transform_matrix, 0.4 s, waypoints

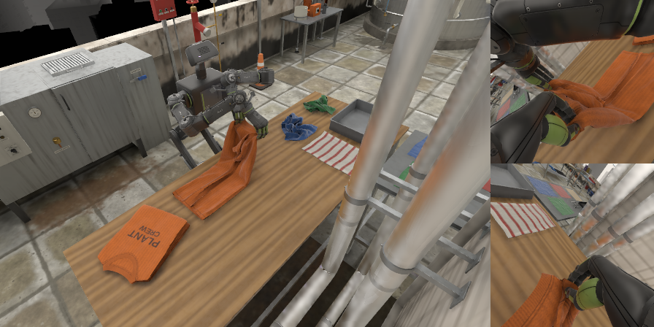R 597 -83 261, 0 -1 -100, 96 29 -1, 1, tips 16 41 123, 21 58 126, 4 56 125, -13 53 122, -28 53 110. L 416 -81 262, 0 -1 -100, -95 30 0, 1, tips 16 -42 123, 20 -60 126, 4 -57 125, -13 -53 122, -28 -55 110. Base. Camera 1358 -913 1113, -53 50 -68, 71 71 -4
right matrix: -0.290 0.957 -0.005 0.597 0.957 0.290 -0.011 -0.083 -0.009 -0.008 -1.000 0.261; gripper: 0.001; thumb: 0.016 0.041 0.123; index: 0.021 0.058 0.126; middle: 0.004 0.056 0.125; ring: -0.013 0.053 0.122; little: -0.028 0.053 0.110
left matrix: -0.300 -0.954 -0.002 0.416 -0.954 0.300 -0.005 -0.081 0.006 0.000 -1.000 0.262; gripper: 0.001; thumb: 0.016 -0.042 0.123; index: 0.020 -0.060 0.126; middle: 0.004 -0.057 0.125; ring: -0.013 -0.053 0.122; little: -0.028 -0.055 0.110
base: 0.000 0.000 0.000

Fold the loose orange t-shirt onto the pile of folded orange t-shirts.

right matrix: -0.290 0.957 -0.004 0.597 0.957 0.290 -0.010 -0.086 -0.008 -0.007 -1.000 0.261; gripper: 0.000; thumb: 0.019 0.067 0.110; index: 0.020 0.040 0.118; middle: 0.004 0.049 0.122; ring: -0.012 0.052 0.122
left matrix: -0.300 -0.954 -0.002 0.416 -0.954 0.300 -0.003 -0.084 0.004 0.001 -1.000 0.262; gripper: 0.000; thumb: 0.018 -0.067 0.110; index: 0.020 -0.042 0.119; middle: 0.004 -0.050 0.121
base: 0.000 -0.062 -0.001
